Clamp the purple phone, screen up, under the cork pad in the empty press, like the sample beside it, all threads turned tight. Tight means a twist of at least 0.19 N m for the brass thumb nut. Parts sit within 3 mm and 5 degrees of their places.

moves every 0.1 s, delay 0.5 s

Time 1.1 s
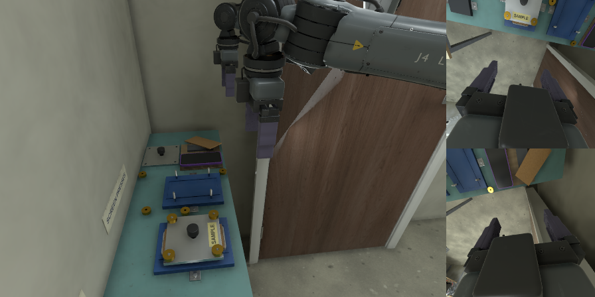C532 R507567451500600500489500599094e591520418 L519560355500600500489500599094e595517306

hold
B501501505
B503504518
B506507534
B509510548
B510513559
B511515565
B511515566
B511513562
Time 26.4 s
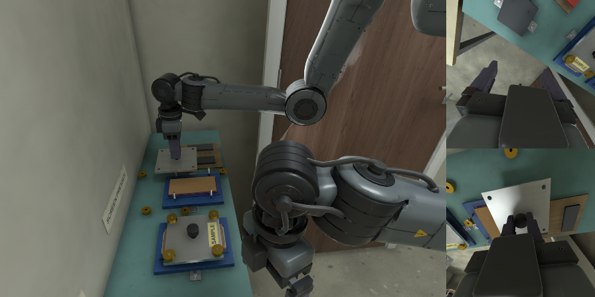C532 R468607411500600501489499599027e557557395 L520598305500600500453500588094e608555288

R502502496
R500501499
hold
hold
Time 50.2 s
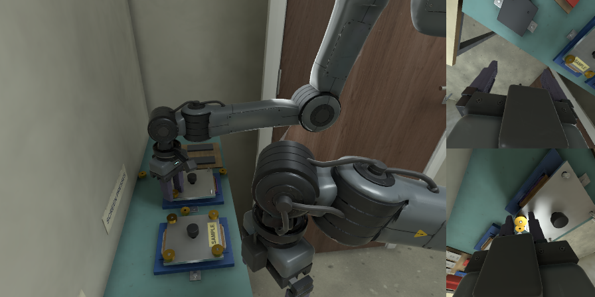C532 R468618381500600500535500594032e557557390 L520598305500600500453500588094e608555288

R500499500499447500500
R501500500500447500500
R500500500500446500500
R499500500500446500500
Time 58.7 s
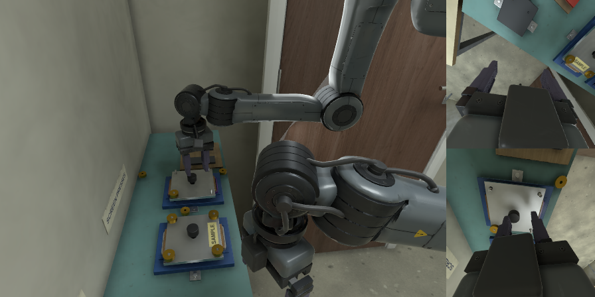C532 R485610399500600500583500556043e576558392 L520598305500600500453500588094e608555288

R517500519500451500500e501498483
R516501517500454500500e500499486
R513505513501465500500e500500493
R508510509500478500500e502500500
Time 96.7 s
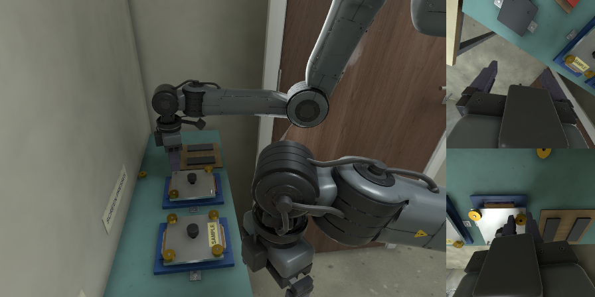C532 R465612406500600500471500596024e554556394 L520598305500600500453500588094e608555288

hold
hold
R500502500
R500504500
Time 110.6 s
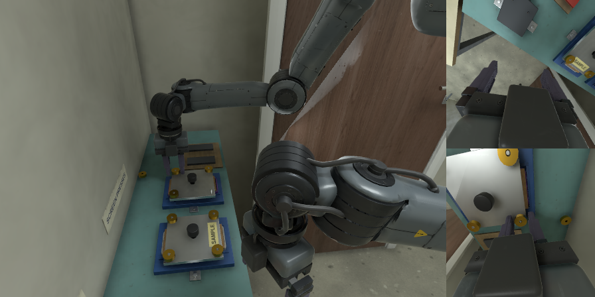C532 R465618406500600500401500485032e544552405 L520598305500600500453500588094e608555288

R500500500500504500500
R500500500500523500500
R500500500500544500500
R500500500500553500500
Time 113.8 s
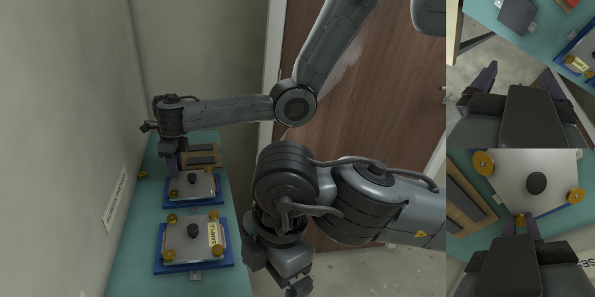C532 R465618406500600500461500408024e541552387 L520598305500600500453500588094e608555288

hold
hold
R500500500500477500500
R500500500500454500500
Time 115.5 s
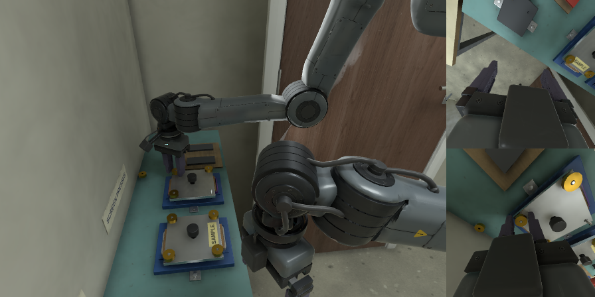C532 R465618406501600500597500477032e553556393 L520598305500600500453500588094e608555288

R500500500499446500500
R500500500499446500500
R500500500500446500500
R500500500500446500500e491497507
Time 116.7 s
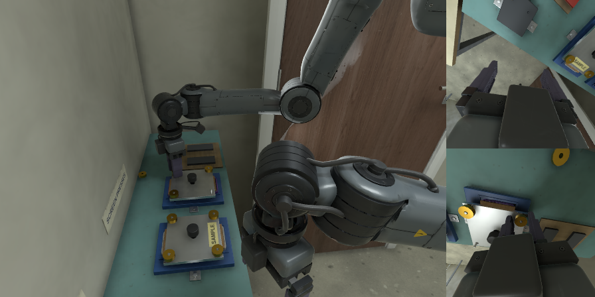C532 R465618406500600500435500576032e549554399 L520598305500600500453500588094e608555288

R500500500
hold
R500500500500500500467
hold
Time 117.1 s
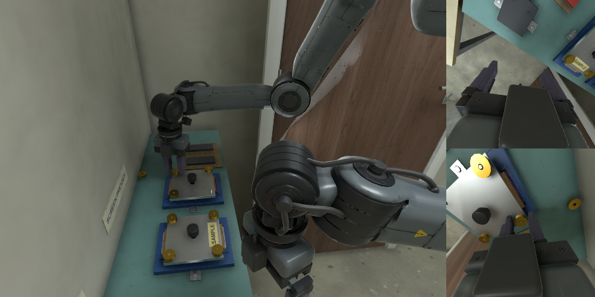C532 R465618406500600500400500504032e544552405 L520598305500600500453500588094e608555288

hold
hold
hold
hold
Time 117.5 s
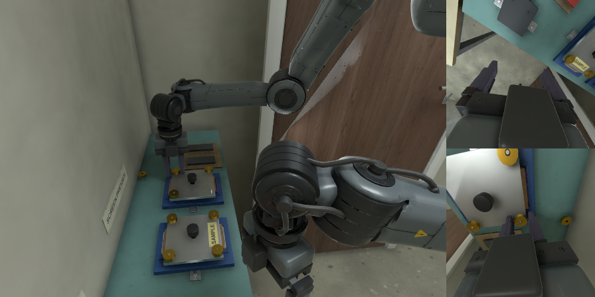C532 R465618406500600500401500485032e543552405 L520598305500600500453500588094e608555288

R500500500500504500500
R500500500500522500500
R500500500500541500500
R500500500500549500500
R500500500500550500500
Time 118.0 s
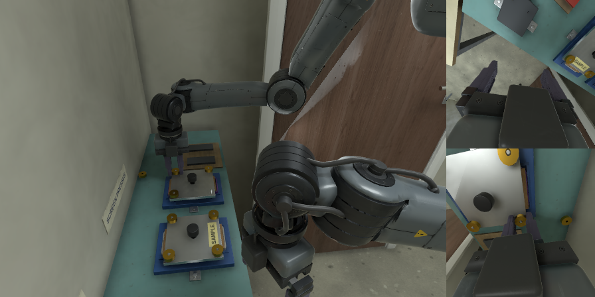C532 R465618406500600500401500485024e543552405 L520598305500600500453500588094e608555288

R500500500500550500500
R500500500500551500500
R500500500500551500500
R500500500500550500500
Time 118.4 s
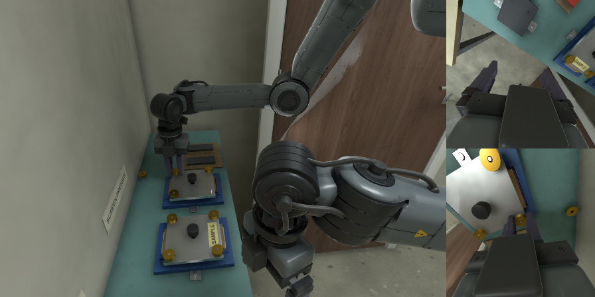C532 R465618406500600500404500527024e547554401 L520598305500600500453500588094e608555288

R500500500500550500500
R500500500500550500500
R500500500500550500500
R500500500500550500500
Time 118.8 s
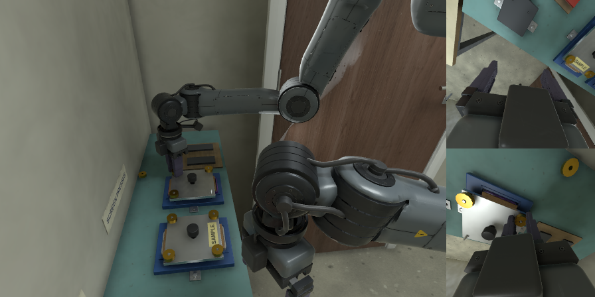C532 R465618406500600500450500587024e551555397 L520598305500600500453500588094e608555288

R500500500500549500500
R500500500500549500500
R500500500501550500500
R500500500501550500500
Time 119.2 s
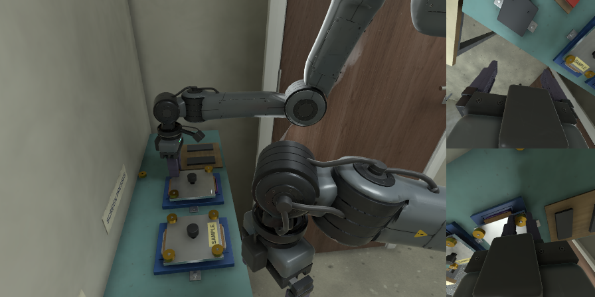C532 R465618406501600500525500597024e554556395 L520598305500600500453500588094e608555288

R500500500500550500500
R500500500500550500500
R500500500500550500500
R500500500500549500500
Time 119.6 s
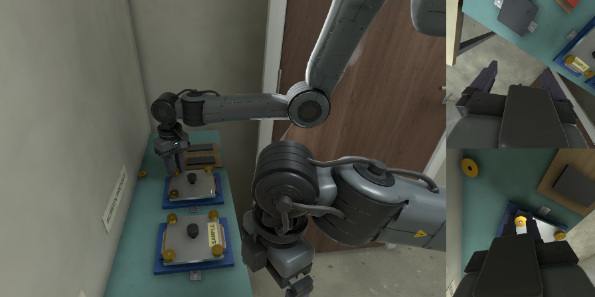C532 R465618406500600500585500552024e554556394 L520598305500600500453500588094e608555288

R500500500500549500500
R500500500500550500500
R499500500500550500500
R499500500500550500500
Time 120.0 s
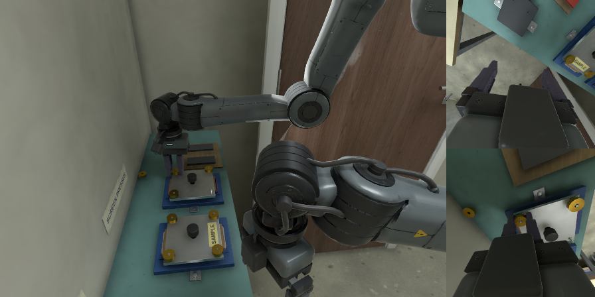C532 R465618406500600500597500477024e552556393 L520598305500600500453500588094e608555288

R499500500500551500500e489496494
R499500500500547500500
R499500500500530500500
R500500500500512500500
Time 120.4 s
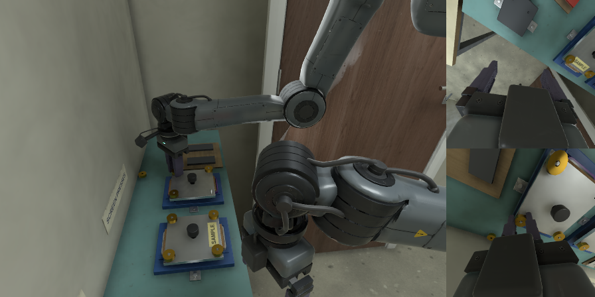C532 R465618406500600500555500416023e548555391 L520598305500600500453500588094e608555288

hold
hold
R500500500500501500514
hold
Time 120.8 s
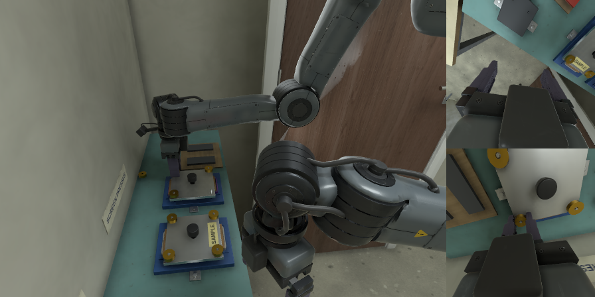C532 R465618406500600500489500401024e544553388 L520598305500600500453500588094e608555288

hold
hold
hold
hold
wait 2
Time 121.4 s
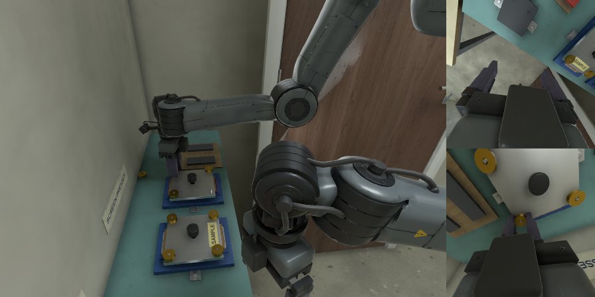C532 R465618406500600500485500401024e543553388 L520598305500600500453500588094e608555288

R500498500500489500500
R500496500500477500500
R501494500500464500500
R500493500500453500500
R499492501500448500500
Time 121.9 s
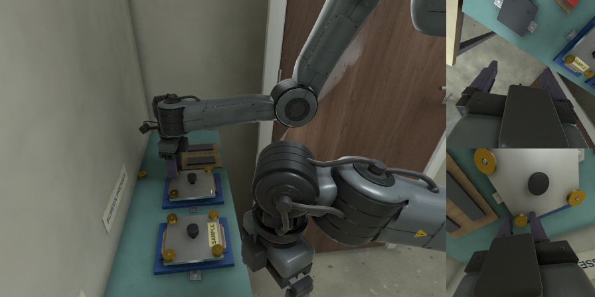C532 R465618406500600500484500401038e543553388 L520598305500600500453500588094e608555288

R497492501500448501506
R494494502500449503500
R492497502500449504500
R488498504501449506500
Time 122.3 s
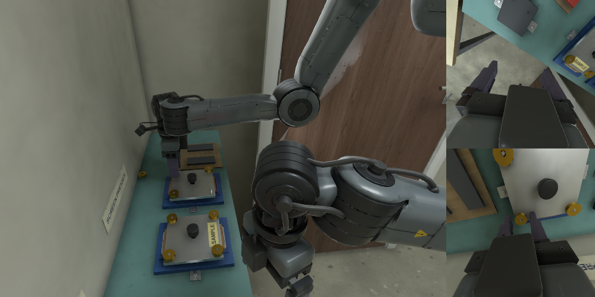C532 R465616406500600500526500404038e547554392 L520598305500600500453500588094e608555288

R483499506503449508500
R481499506504449509500
R481499506505449509500
R482500506507450509500
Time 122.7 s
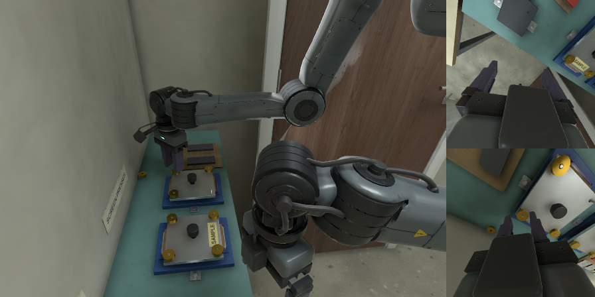C532 R463613407498600500588502452041e551555393 L520598305500600500453500588094e608555288

R482500506509450509500
R482499507510450510500e497499512
R482499506511451510500
R483501506512456509500
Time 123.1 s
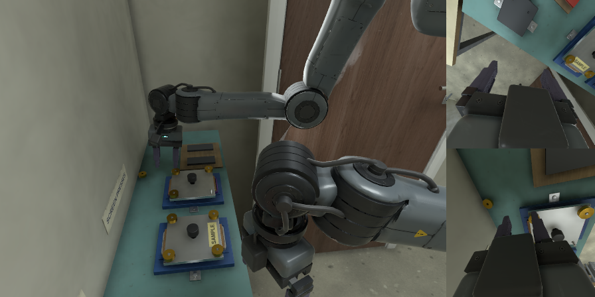C532 R456613410486599499595514529044e551555391 L520598305500600500453500588094e608555288

R484503505511462508500
R487506503509472506500
R490509502506481504500
R493512501503491502500
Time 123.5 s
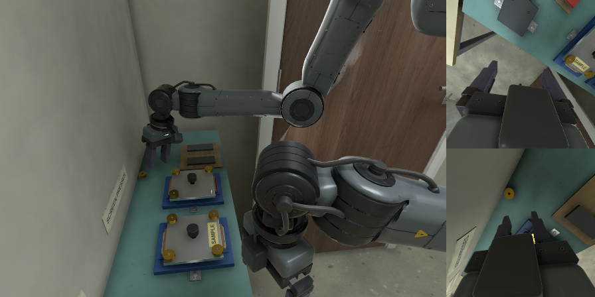C532 R448613412474596497545515588044e550555396 L520598305500600500453500588094e608555288

R494512500
R496507499500500500500
R499503500
R500501500
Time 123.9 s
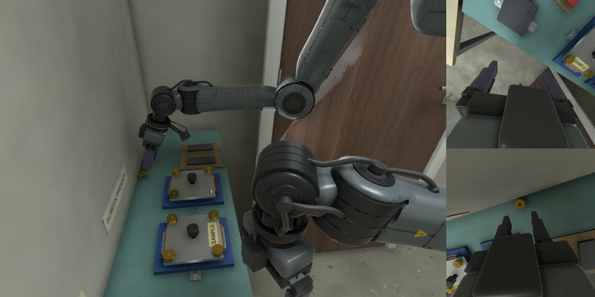C532 R441615414465594496494502600044e547553404 L520598305500600500453500588094e608555288

hold
hold
R498503500500500500494
R495507500
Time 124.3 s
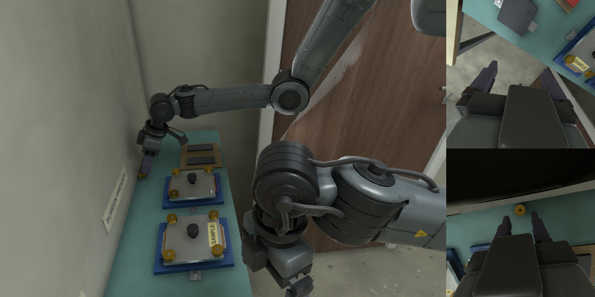C532 R439619414465593496488500599044e545552406 L520598305500600500453500588094e608555288

R493511499
R492513499
R494511500
R497508500
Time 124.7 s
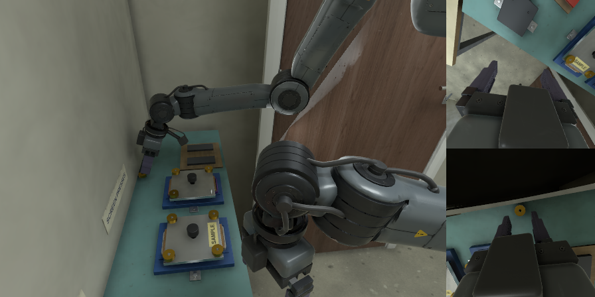C532 R439619414465593496489500599044e545552406 L520598305500600500453500588094e608555288

R499505500
hold
hold
R500500500500500500462
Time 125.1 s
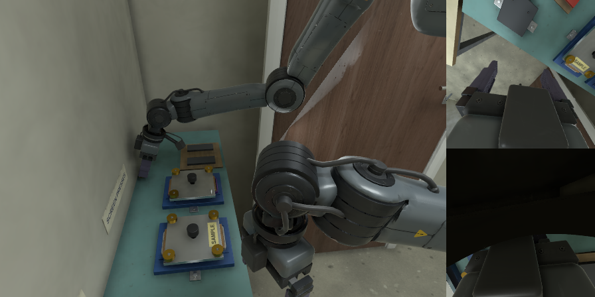C532 R436624414465594496489500599038e541550407 L520598305500600500453500588094e608555288

hold
hold
hold
hold
hold
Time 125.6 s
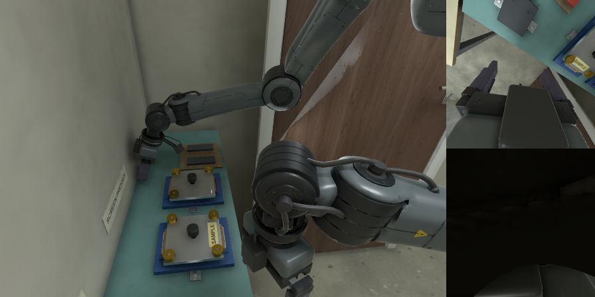C532 R435626414465593496489500599038e540550407 L520598305500600500453500588094e608555288

hold
hold
hold
hold
R501494500
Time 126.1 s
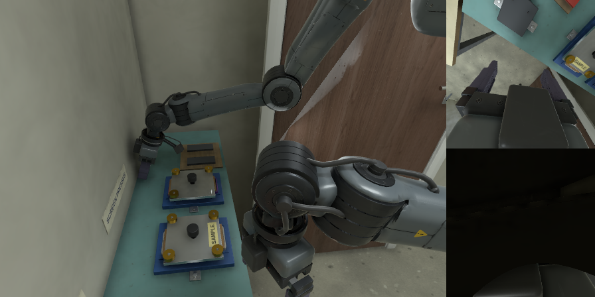C532 R435626414465594496489500599023e540550407 L520598305500600500453500588094e608555288

R502486500
R504474501
R508465500
R519467493
R531476485
R541489479
R545497476500501500500
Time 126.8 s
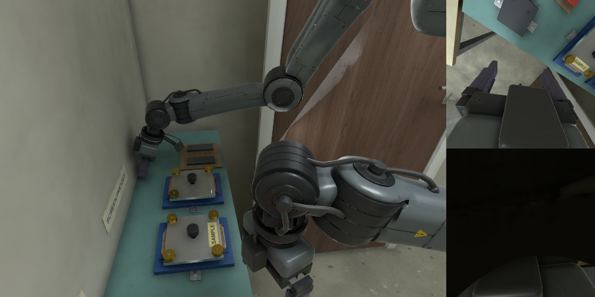C532 R436621414465593496489500599023e543551406 L520598305500600500453500588094e608555288

R546500475
R545501475
R545501475
R545501475
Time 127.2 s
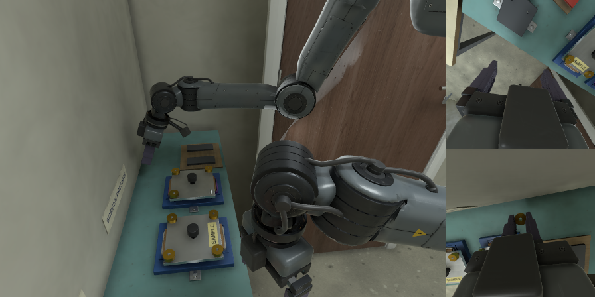C532 R446608410464593496489500599023e556556399 L520598305500600500453500588094e608555288

R545501475
R544501476499501499500
R540502478
R534504480500500500500
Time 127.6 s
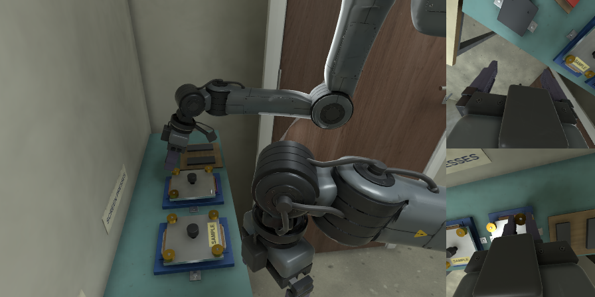C532 R466608399464593497490499599023e577558396 L520598305500600500453500588094e608555288

R520508489
R507511497500500500500
R500508499
R500504499
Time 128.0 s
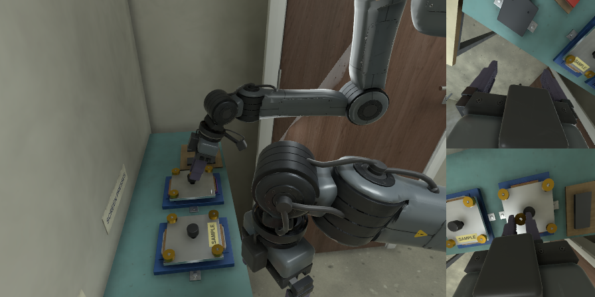C532 R486608388465594497491500600023e596555402 L520598305500600500453500588094e608555288

hold
hold
hold
hold
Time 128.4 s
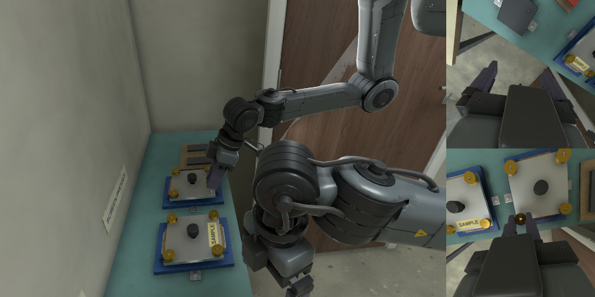C532 R494612384465594497491500600023e600552409 L520598305500600500453500588094e608555288

R499502501
R500504501
R500505500
R500505500
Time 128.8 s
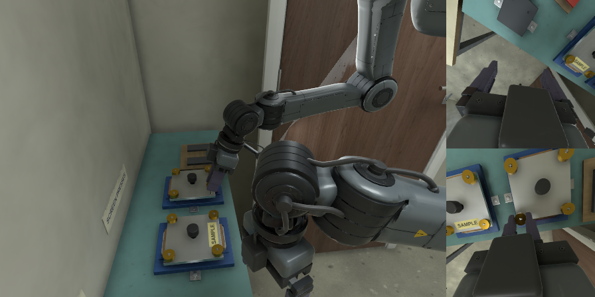C532 R494613383465594497491500600023e600552409 L520598305500600500453500588094e608555288

R500503500
hold
hold
R500502500
R500504500
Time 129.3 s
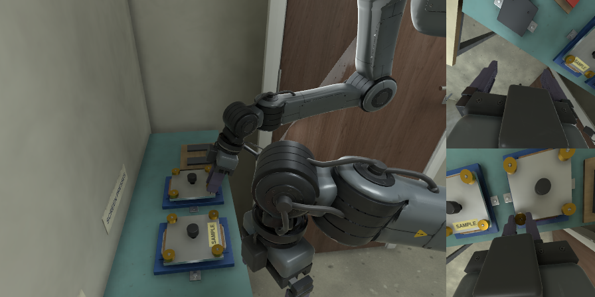C532 R494614384465593497491500600023e599552410 L520598305500600500453500588094e608555288

R500504500
R500504500
R500503500500503494500
R500501501501506487500
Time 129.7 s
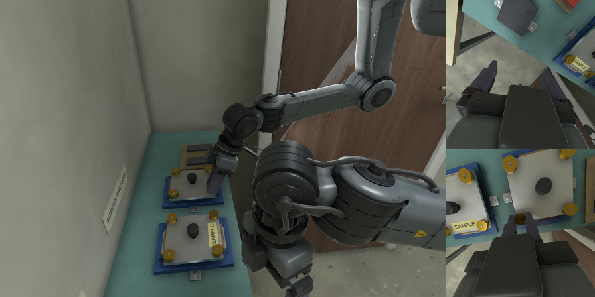C532 R494615384465594497491500600023e599552410 L520598305500600500453500588094e608555288

R500501501501507484500
R499501501501507484500
R499501501500507484500
R499500501499510485500
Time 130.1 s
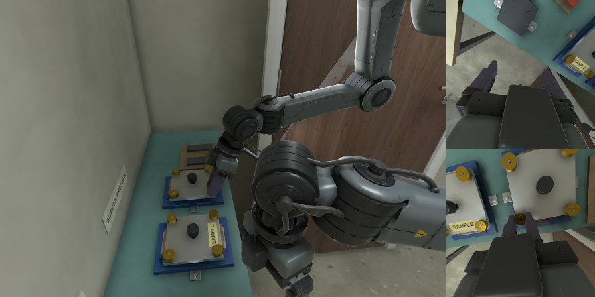C532 R494617383466594497491500600023e598553408 L520598305500600500453500588094e608555288

R499500500499525491500
R499500500500541497500
R499500500500548500500
R499500500500550500500
